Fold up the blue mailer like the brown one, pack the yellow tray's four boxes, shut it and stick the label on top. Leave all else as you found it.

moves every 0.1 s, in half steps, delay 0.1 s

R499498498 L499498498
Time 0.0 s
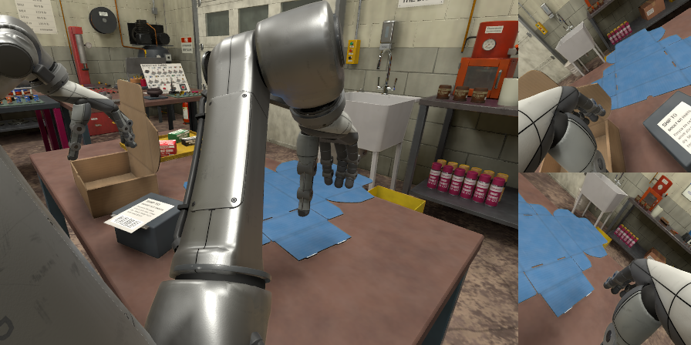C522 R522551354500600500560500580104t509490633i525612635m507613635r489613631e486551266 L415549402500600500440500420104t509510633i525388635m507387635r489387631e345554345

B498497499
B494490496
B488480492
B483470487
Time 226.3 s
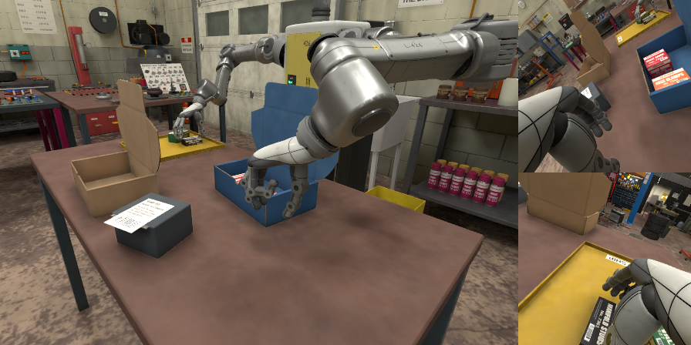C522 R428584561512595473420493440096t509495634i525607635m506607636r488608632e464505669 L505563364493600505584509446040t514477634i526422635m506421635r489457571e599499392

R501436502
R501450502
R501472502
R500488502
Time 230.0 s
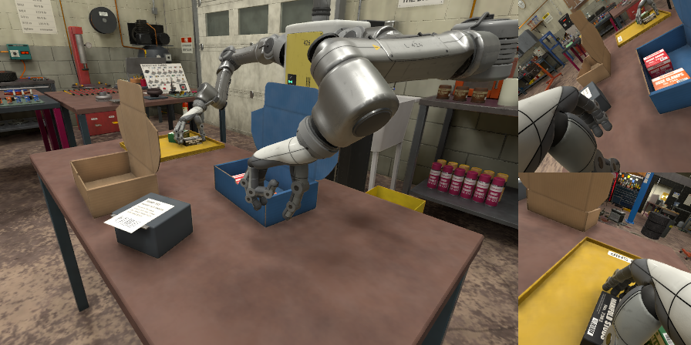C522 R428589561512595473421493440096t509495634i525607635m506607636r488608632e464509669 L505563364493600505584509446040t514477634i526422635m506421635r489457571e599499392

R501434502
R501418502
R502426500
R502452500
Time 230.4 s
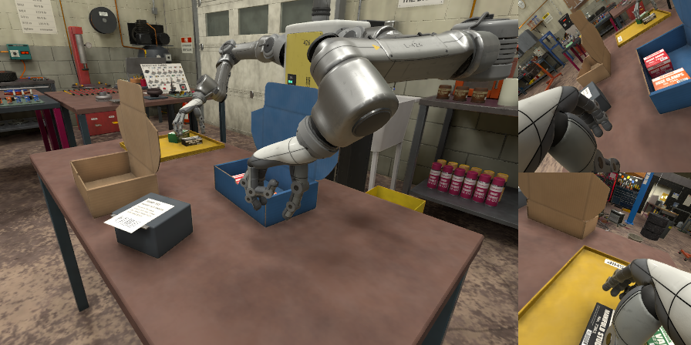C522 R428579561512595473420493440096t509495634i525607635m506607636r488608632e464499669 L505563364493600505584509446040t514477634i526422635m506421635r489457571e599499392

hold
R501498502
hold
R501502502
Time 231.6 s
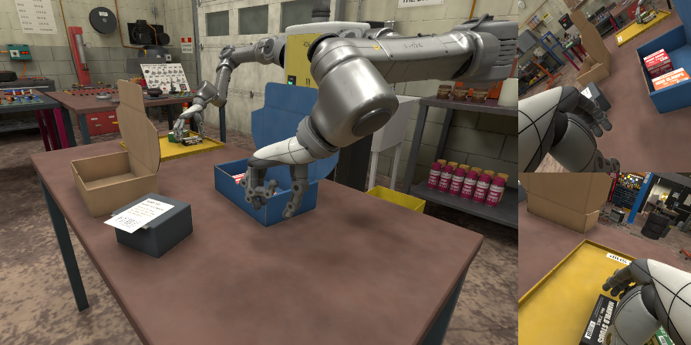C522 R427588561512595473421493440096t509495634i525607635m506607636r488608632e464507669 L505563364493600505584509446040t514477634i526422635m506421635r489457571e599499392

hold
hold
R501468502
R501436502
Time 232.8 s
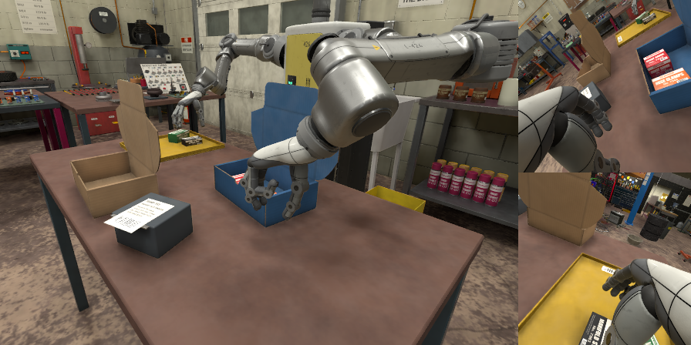C522 R428573561512595473420493440096t509495634i525607635m506607636r488608632e465494670 L505563364493600505584509446040t514477634i526422635m506421635r489457571e599499392

R502534500
R501554502
R500562502
R502558500
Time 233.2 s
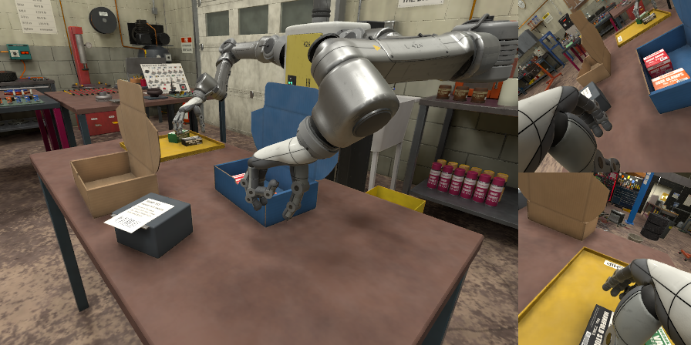C522 R428581561512595473421493440096t509495634i525607635m506607636r488608632e464500669 L505563364493600505584509446040t514477634i526422635m506421635r489457571e599499392

R502546500e496538493
R501526502
hold
hold
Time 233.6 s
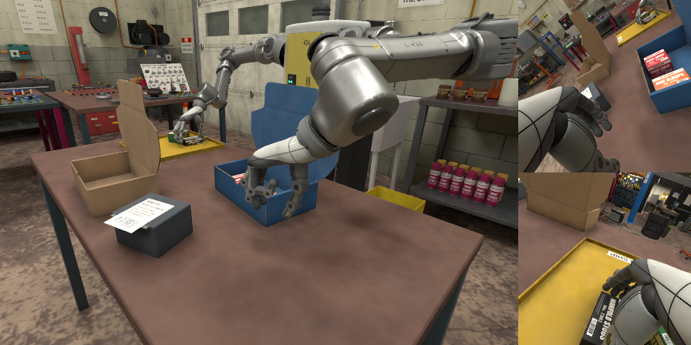C522 R428589561512595473421493440096t509495634i525607635m506607636r488608632e464508668 L505563364493600505584509446040t514477634i526422635m506421635r489457571e599498392

hold
R502466500
R502434500
R501418502
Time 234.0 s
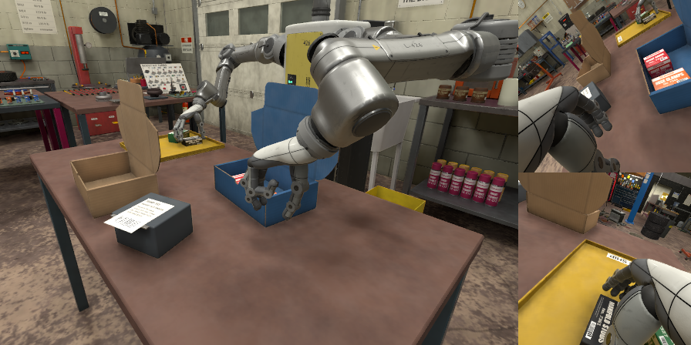C522 R428585561512595472421493440096t509495634i525607635m506607636r488608632e464506669 L505563364493600505584509446040t514477634i526422635m506421635r489457571e599499392

R501424502
R501452502
R501482502
hold
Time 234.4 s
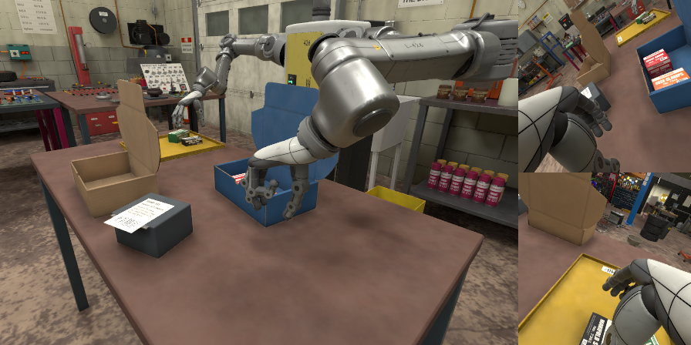C522 R428573561512595473421493440096t509495634i525607635m506607636r488608632e464494669 L506563364493600505584509446040t514477634i526422635m506421635r489457571e599499392

hold
hold
R502516500
R502536500
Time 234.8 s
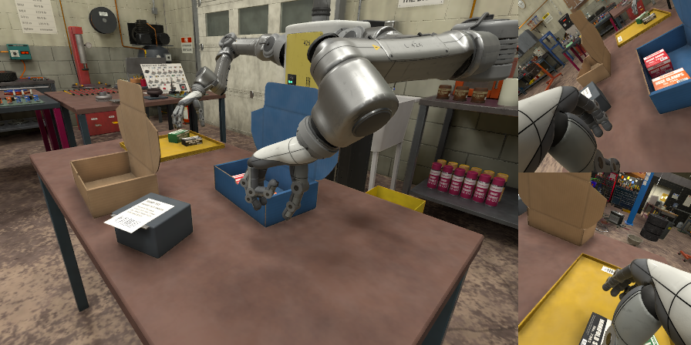C522 R428573561512595473421493440096t509495634i525607635m506607636r488608632e464493669 L505563364493600505584509446040t514477634i526422635m506421635r489457571e599499392

R501556502
R501564502
R501558502
R501544502
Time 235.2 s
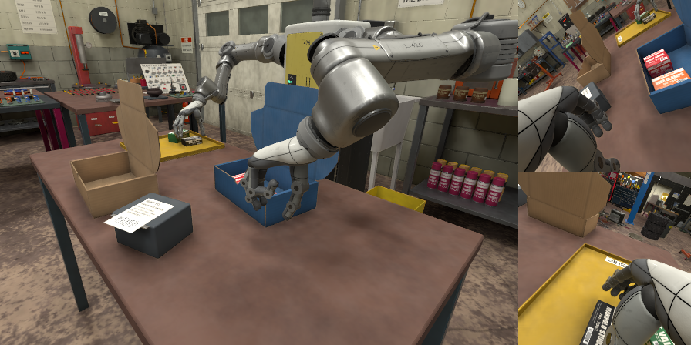C522 R428585561513595473421493440096t509495634i525607635m506607636r488608632e464503669 L505563364493600505584509446040t514477634i526422635m506421635r489457571e599499392

R502524500
hold
hold
hold
R501466502
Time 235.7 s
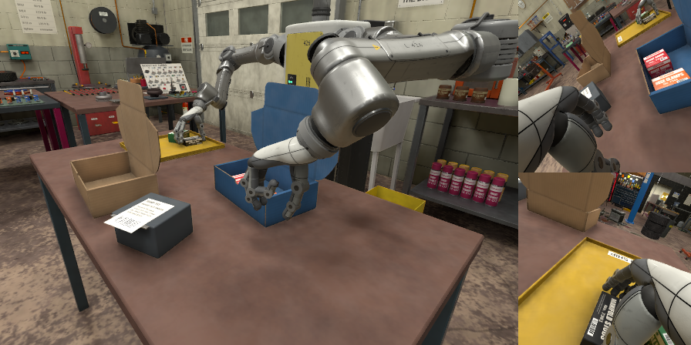C522 R428589561512595473421493440096t509495634i525607635m506607636r488608632e464509669 L505563364493600505584509446040t514477634i526422635m506421635r489457571e599499392

R501434502
R501418502
R502426500
R502452500
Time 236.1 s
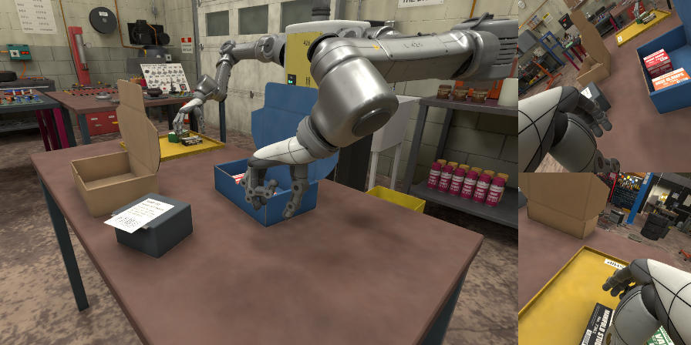C522 R428579561512595473420493440096t509495634i525607635m506607636r488608632e464499669 L505563364493600505584509446040t514477634i526422635m506421635r489457571e599499392

hold
hold
hold
hold
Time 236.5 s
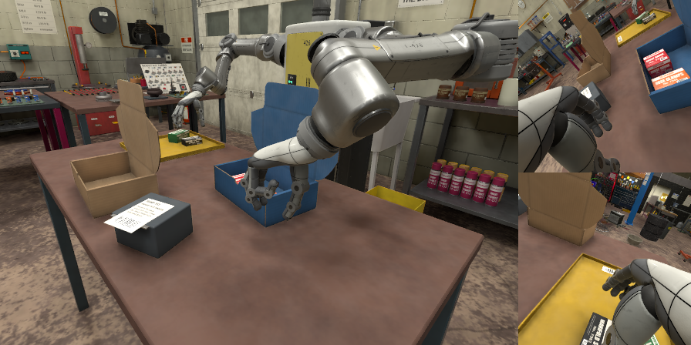C522 R428573561512595473420493440096t509495634i525607635m506607636r488608632e465494670 L505563364493600505584509446040t514477634i526422635m506421635r489457571e599499392

R501516502e495512497
R500536502e491528496
R500554502
R501564502
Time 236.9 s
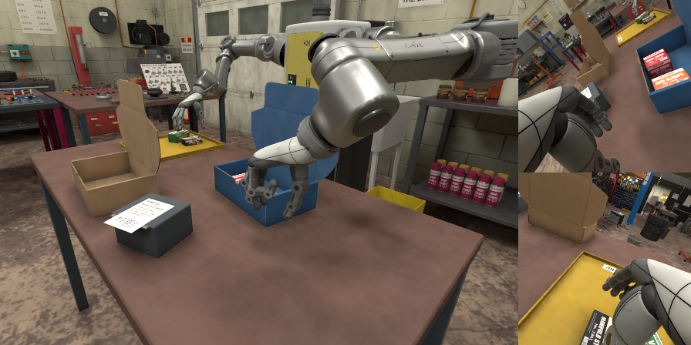C522 R428576561512595473421493440096t509495634i525607635m506607636r488608632e464497669 L506563364493600505584509446040t514477634i526422635m506421635r489457571e599499392

R501558502
R501544502
R501524502
hold
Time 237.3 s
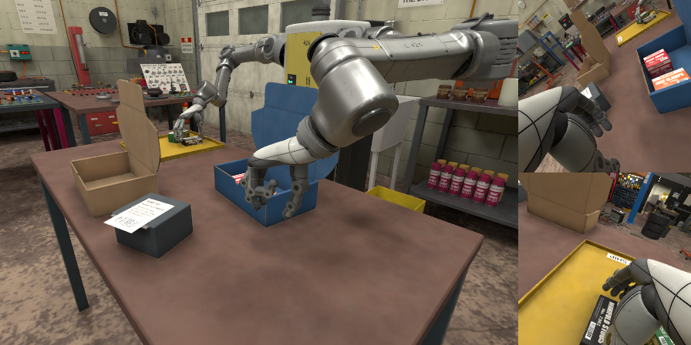C522 R427588561512595473421493440096t509495634i525607635m506607636r488608632e464507669 L505563364493600505584509446040t514477634i526422635m506421635r489457571e599499392

R502500500
hold
hold
hold
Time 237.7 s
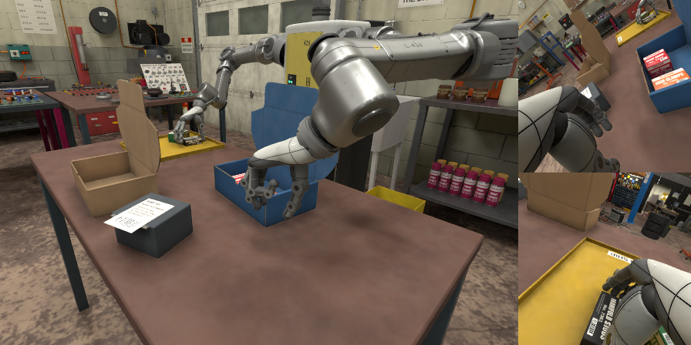C522 R428589561512595473421493440096t509495634i525607635m506607636r488608632e464508669 L505563364493600505584509446040t514477634i526422635m506421635r489457571e599499392

R501466502
R501434502
R501418502
R502424500
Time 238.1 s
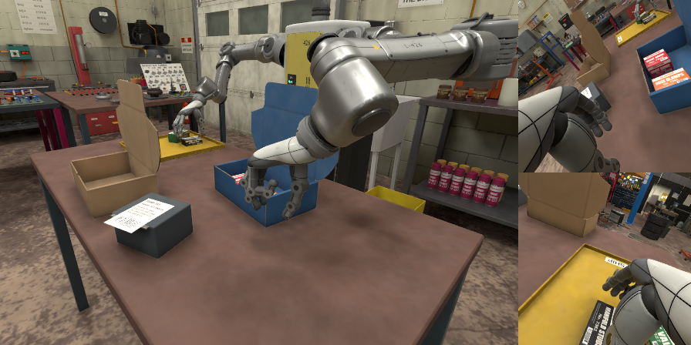C522 R428581561512595473421493440096t509495634i525607635m506607636r488608632e464503669 L505563364493600505584509446040t514477634i526422635m506421635r489457571e599499392

R502452500
hold
hold
hold
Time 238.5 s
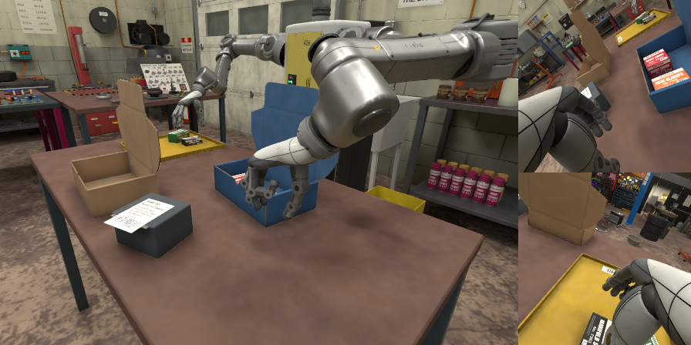C522 R428573561512595473420493440096t509495634i525607635m506607636r488608632e464494669 L505563364493600505584509446040t514477634i526422635m506421635r489457571e599499392

R501516502m500499500
R501536502
R501554502
R501564502e492552492
